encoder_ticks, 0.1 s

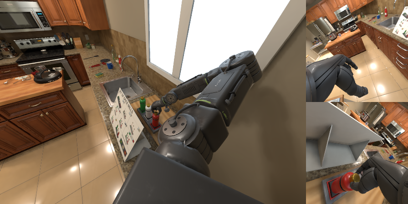R joints 54 120 -99 118 96 -10 -11, 269 -516 1095, 0 0 -100, 100 1 0, 10, tips 12 23 104, 13 55 105, 5 37 56, -8 34 51, -18 33 46. L joints -21 80 31 117 97 -65 6, 426 346 1253, -9 -24 -97, -94 34 0, 37, tips 12 -5 104, 13 -73 106, 5 -37 62, -9 -34 55, -18 -33 50. Torso joints 944. Base. Head -65 42. Camera 87 -76 1621, 32 -68 -67, -91 -42 0
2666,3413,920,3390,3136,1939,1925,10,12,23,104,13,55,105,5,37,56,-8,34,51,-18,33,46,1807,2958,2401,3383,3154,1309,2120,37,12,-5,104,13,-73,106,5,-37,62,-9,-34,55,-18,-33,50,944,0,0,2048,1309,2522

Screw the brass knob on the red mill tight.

2828,3442,831,3435,2738,1838,2357,0,15,39,99,16,40,100,5,37,54,-8,34,49,-17,33,44,1808,2956,2405,3384,3155,1305,2121,37,12,-5,104,13,-73,106,5,-36,62,-9,-34,56,-18,-33,50,943,0,0,2048,1309,2522
